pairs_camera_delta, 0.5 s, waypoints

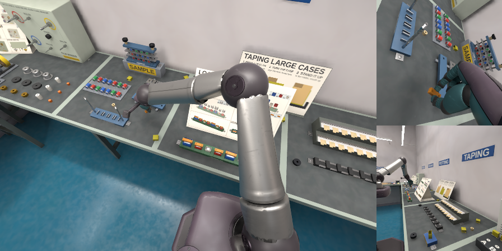R -202 -81 817, 15 42 90, -69 -61 40, 2, tips 15 34 124, 16 58 126, 6 44 70, -10 41 63, -21 40 57. Base. Head 20 57. Camera 742, 0 -55 -84

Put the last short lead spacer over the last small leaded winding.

position x=+156 y=+81 z=-52 rotation rx=-1.0 ry=+19.3 rz=+28.3 grip=-2 thumb thumb_x=+0 thumb_y=+4 thumb_z=+0 index index_x=+0 index_y=-3 index_z=+0 middle middle_x=+0 middle_y=+0 middle_z=+0 ring ring_x=+0 ring_y=+0 ring_z=+0 little little_x=+0 little_y=+0 little_z=+0 | base forward=+0 left=+0 turn_left=+0.0 | head pan=-0.1 tilt=+0.0
